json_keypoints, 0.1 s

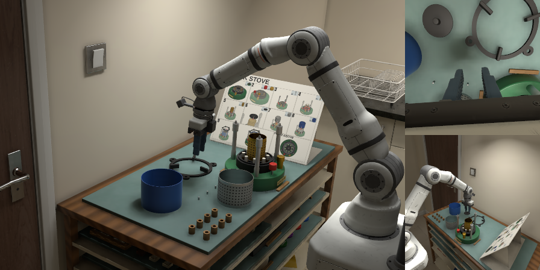R 649 4 131, 7 0 -100, 14 -99 1, 30. Base. Camera -226 1359 815, 50 -79 -36, -83 -55 5
{"arm": {"points": [640.1, 3.6, 250.2, 645.1, 28.5, 130.3, 652.2, -20.8, 130.7]}, "base": [0.0, 0.0, 0.000]}

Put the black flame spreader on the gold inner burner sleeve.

{"arm": {"points": [679.6, 38.0, 229.2, 680.8, 63.3, 109.2, 687.1, 13.8, 109.2]}}
